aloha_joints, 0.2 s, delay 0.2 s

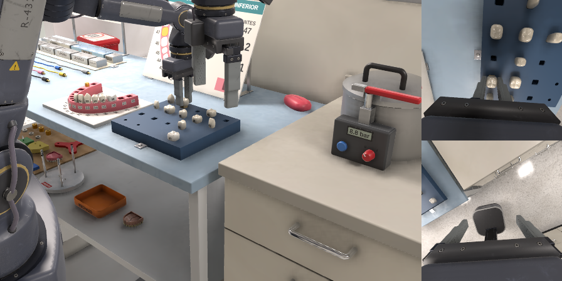R joints -27 20 -10 93 -16 74 30, 443 -139 252, 0 1 -100, -12 -99 -1, 110. L joints 25 63 38 51 -55 78 -63, 636 319 54, 0 0 -100, -96 -29 0, 23. Torso joints 514. Base. Camera 35 -781 511, 48 77 -42, 85 -53 -1
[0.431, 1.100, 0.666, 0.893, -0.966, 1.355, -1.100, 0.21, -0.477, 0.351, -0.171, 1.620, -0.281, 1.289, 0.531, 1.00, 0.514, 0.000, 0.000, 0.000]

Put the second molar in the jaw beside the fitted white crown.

[0.481, 0.934, 0.682, 0.969, -0.899, 1.428, -0.850, 0.00, -0.477, 0.352, -0.171, 1.623, -0.281, 1.286, 0.532, 1.00, 0.515, 0.000, 0.000, 0.000]
